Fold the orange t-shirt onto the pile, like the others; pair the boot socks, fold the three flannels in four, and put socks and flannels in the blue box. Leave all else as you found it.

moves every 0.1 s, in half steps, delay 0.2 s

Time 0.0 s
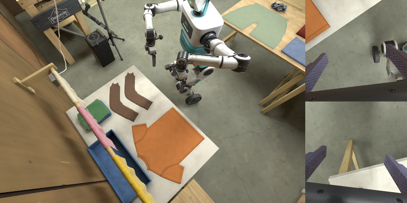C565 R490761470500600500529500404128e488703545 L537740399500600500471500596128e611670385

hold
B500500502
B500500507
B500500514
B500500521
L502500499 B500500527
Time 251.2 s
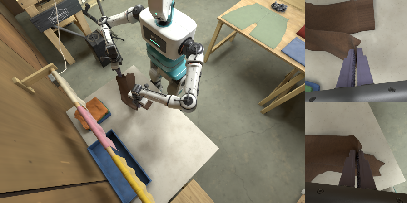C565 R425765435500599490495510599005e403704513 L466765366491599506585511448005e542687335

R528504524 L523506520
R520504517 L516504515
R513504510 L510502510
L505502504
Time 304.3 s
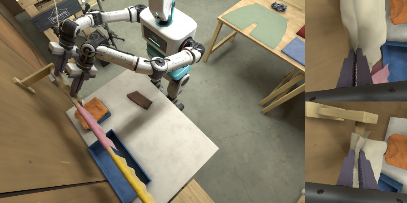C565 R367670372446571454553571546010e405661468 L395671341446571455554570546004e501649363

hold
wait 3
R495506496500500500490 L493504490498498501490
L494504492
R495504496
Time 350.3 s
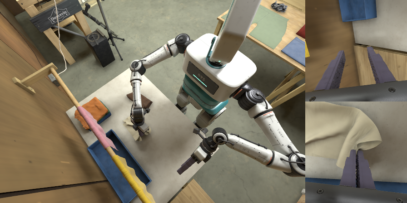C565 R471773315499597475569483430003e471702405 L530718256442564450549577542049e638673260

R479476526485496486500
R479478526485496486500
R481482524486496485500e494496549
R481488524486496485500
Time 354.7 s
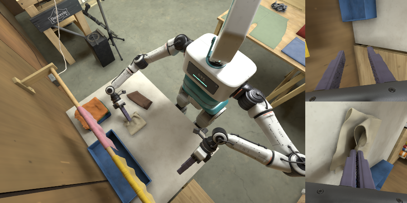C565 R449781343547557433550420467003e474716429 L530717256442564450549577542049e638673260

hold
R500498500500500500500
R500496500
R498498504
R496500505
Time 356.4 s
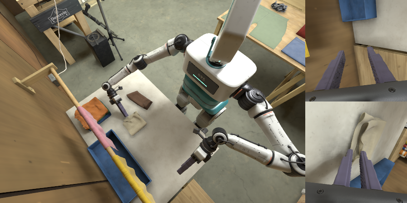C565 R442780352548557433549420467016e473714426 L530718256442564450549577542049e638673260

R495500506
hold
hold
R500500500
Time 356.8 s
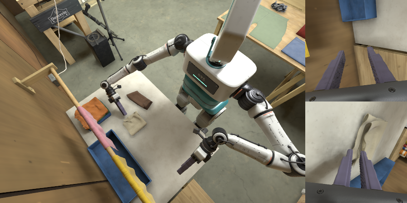C565 R439780355548557433550420467016e472713423 L530717256442564450549577542049e638673260

R500498500
R502488499501502502500 L499496498
R503476498502502506505 L498490497
R508462497503504510500e498488588 L495484496500500497500
R512450493504506512500 L494480495
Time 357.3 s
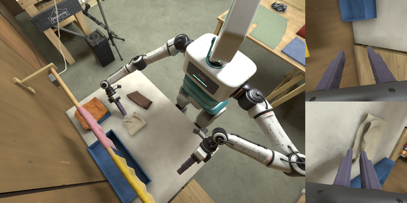C565 R439779354547558433550420466016e472713426 L530717256442564450549577542049e638673260

R517444492504504515505 L492478493502500499500
R518442487504500522500 L491476492502500499500
R518444481506496528500 L488472491502500499500
R519448478507492532500 L488470491503500498500
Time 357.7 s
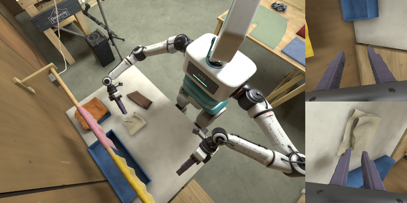C565 R441769353539564434556426462024e472709444 L528713255443565451550576543049e637672259

R519452478506490535504 L490470490
R519454478506488535500 L490470490500500497500
R520458477508488534503 L488472491500500497500
R519462476508488534500 L487470490502500499500
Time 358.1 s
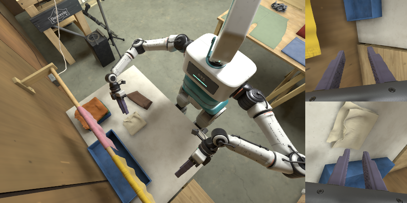C565 R445758349524575439574444461028e471702452 L526707253444567452551574544049e634669259

R519464476506488535500 L487470490502500499500
R521464474505490534500 L487472490503500498500
R521466474507490532504 L487472490
R521470474508488534500 L487472490500500497500
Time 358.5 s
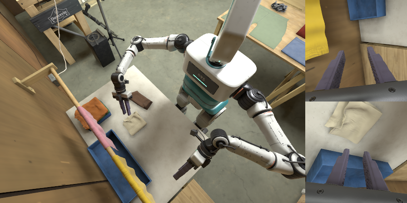C565 R449749344508583445589469466031e469697452 L523700250445569453552573545049e631667258

R521470474509488536500 L489472488500500497500
R521470472508490534500 L487470490502500499500
R521468472506490535504e487482460 L487470490502500499500
R521468472506490535500e489484458 L486472488500500497500e484480502
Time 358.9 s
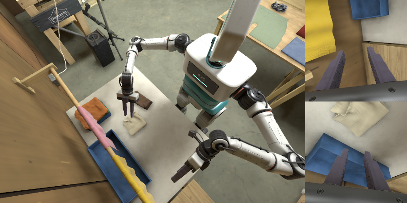C565 R454742338490586449596495473035e467695447 L521694248446570454554571546049e627664258

R521468472508490534500 L486472488
R522468473508490534500 L487472490502500499500
R523464470508488534505 L489472488503500498500
R523462470508488534500 L486472488
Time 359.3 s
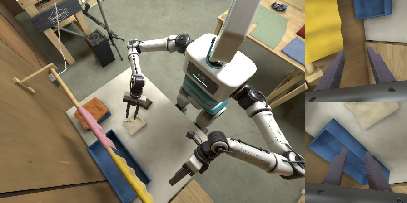C565 R458736333473583452596519479039e465692437 L518689246447572454555570546049e623660258

R521462472508490534500 L486472488502500499500
R521458472508490534500 L486472488
R522452469507490530500 L486472488500500497500
R522446466507488522500 L486472488502500496500
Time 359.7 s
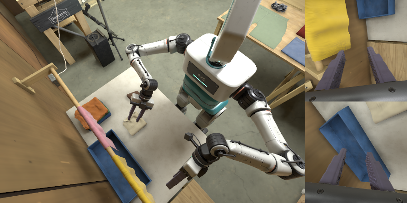C565 R463727326454576454588547490044e464689424 L515682243448573456556568548049e619658259

R518440464508488517503 L487470490503498498500
R516432461506488515500 L486468488503500498500
R516426458506488515504 L486468488502500496500
R515422454506488515500e513444453 L486466488502500496500
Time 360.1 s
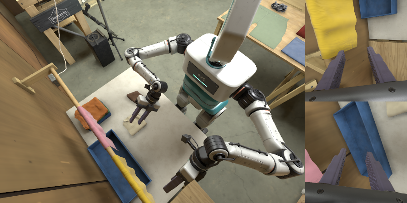C565 R468715319444569453578563500044e465682412 L512675241450575457557566549049e614654260

R513418450506488515500 L486464488503500498500
R509416448506488515500 L486466488503500498500
R508418447508488514500 L485470486502500496503
R504418445506488515500 L485470486502500496500
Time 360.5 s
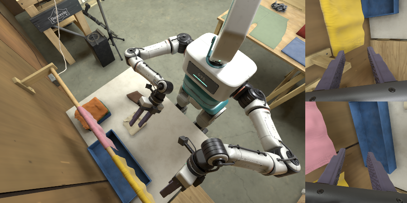C565 R471698309441564452569571510048e468671400 L509668238452578459559563551049e608650261

R503422443506486515503 L485472486
R500428443506486515500 L483476488502498499500
R499436441505488516500 L482482486502498496500
R494446442504488515500 L484488485502500496500
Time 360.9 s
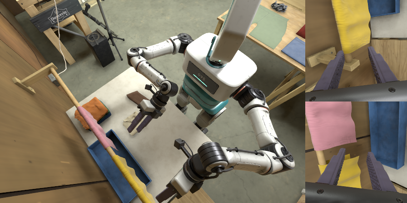C565 R472680297439561450559578521048e474660391 L505661235454580461561560552052e601646264

R494454442504488515500 L484494485503500498500
R491466442505488516500 L482502483
R487480442506488515500 L481512484
R482496446504492509500 L482518483
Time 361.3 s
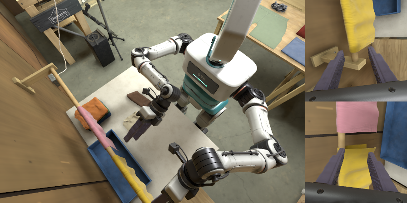C565 R471669285437557447550582529051e481653383 L502659232457582463562557553052e594643267

R480504453 L485520486
R482508466 L488514491
R488506477 L494508495
R494504489 L497504500
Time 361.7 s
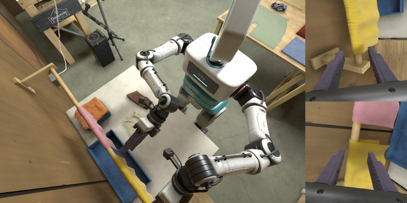C565 R468666272436554445541584535051e487652376 L498662228457582463562557554052e591644267

L500502500
hold
hold
R492504496498500501500 L491508502
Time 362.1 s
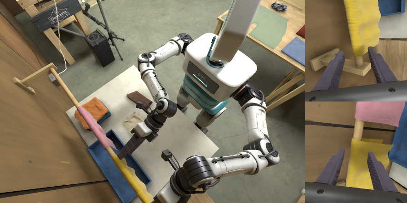C565 R466667269436554445540584535051e488653375 L497663228457582463562557554052e590645267

R484508492 L484518505
R476514488 L479526498497500500500
R476518481 L480530490497500500497
R476520478 L482532486
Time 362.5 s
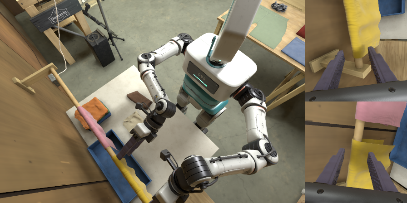C565 R464668268436553445540585534051e488654375 L496665228457582463562557554052e589646267

R476520478500500500495 L484532485e492510503
R477518482e510504493 L486528485
R482514486 L487522490501502502495
R489508488 L492514493
